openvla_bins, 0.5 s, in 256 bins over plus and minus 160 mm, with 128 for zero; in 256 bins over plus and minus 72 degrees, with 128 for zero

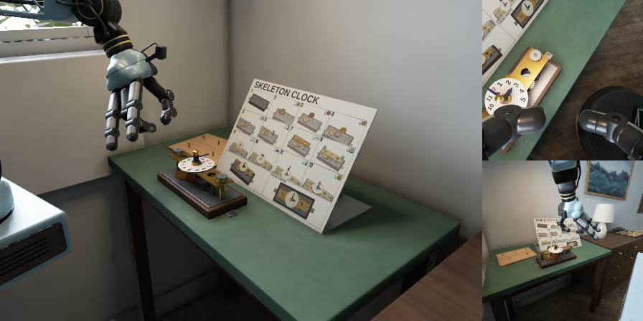R -182 -77 849, 43 88 21, -38 38 -84, 35, tips 0 -30 158, 30 125 157, 0 28 160, -30 124 157. Base. Camera 494, 0 -92 -40

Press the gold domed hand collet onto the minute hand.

100 141 115 127 129 126 59 128 128 128 128 128 128 128 128 128 128 128 128 128 128 128
